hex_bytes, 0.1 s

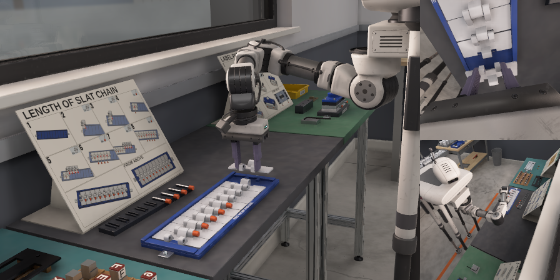R 76 417 1211, 5 99 9, -89 0 46, 43. Base. Camera 477, -1 28 96, 100 5 0

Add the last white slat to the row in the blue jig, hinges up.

7FE7FD80B800800800B45800800800
